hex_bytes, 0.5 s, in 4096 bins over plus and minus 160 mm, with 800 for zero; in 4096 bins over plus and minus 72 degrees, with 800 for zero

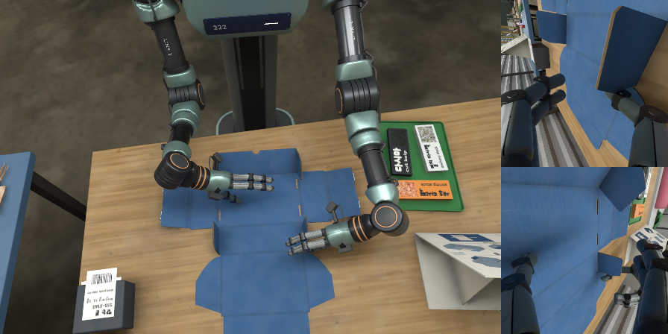R -42 849 340, 77 64 0, 64 -77 1, 126, tips 0 -72 146, 12 74 147, -12 74 147. L 79 855 186, -83 53 -15, 53 85 9, 50, tips 0 35 146, 12 -33 146, -12 -33 146. Base. Camera 922, -5 90 44, 100 5 0

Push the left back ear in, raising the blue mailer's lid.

7FA7FD80180080080000080080D80E8008008008008008009AD6C46E686B81D8099B78007F27FA800800800800800800800800800
